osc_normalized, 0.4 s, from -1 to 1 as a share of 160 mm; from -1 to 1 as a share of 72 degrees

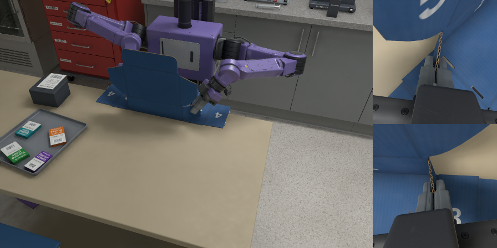R 453 -113 909, 60 15 -79, 22 -98 -2, 6. L 469 173 904, 34 -56 -75, -80 -59 8, 6. Base. Camera 1484 462 1716, -73 -23 -64, -30 95 0

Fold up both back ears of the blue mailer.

[0.039, 0.159, -0.003, -0.051, -0.004, -0.510, 0.99, -0.056, -0.060, 0.006, 0.025, -0.001, 0.233, 1.00, 0.000, 0.000, 0.000]
